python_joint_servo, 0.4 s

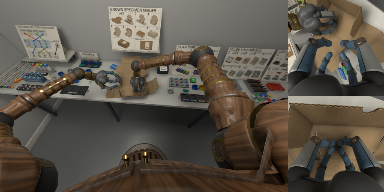R joints 22 86 -113 88 86 -67 23, 695 -33 17, 0 0 -100, 71 71 0, 17, tips 0 -18 175, 19 -1 175, 0 19 175, -19 0 176. L joints 62 73 -99 101 107 -44 -2, 716 150 135, 23 -74 -63, -82 21 -54, 45, tips 0 32 179, 32 0 178, 0 -32 179, -32 0 179. Torso joints 381. Base. Head -8 56. Camera 106 -7 764, 56 -8 -83, -14 -99 0
right.servo_j([0.379, 1.505, -1.964, 1.537, 1.506, -1.176, 0.402])
right.gripper.move(0.017)
right.move_thumb(0.000, -0.018, 0.175)
right.move_index(0.019, -0.001, 0.175)
right.move_middle(0.000, 0.019, 0.175)
right.move_ring(-0.019, 0.000, 0.176)
left.servo_j([1.088, 1.265, -1.733, 1.766, 1.859, -0.773, -0.042])
left.gripper.move(0.045)
left.move_thumb(0.000, 0.032, 0.179)
left.move_index(0.032, 0.000, 0.178)
left.move_middle(0.000, -0.032, 0.179)
left.move_ring(-0.032, 0.000, 0.179)
torso.move(0.381)
base.move(0.000, 0.000, 0.000)
head.move(-0.138, 0.969)

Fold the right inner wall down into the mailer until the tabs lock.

right.servo_j([0.378, 1.496, -1.971, 1.531, 1.501, -1.170, 0.400])
right.gripper.move(0.029)
right.move_thumb(0.000, -0.024, 0.179)
right.move_index(0.024, 0.000, 0.178)
right.move_middle(0.000, 0.024, 0.178)
right.move_ring(-0.025, 0.000, 0.178)
left.servo_j([1.080, 1.090, -1.577, 1.601, 2.103, -1.000, -0.432])
left.gripper.move(0.055)
left.move_thumb(0.000, 0.036, 0.179)
left.move_index(0.036, 0.000, 0.178)
left.move_middle(0.000, -0.036, 0.179)
left.move_ring(-0.036, 0.000, 0.179)
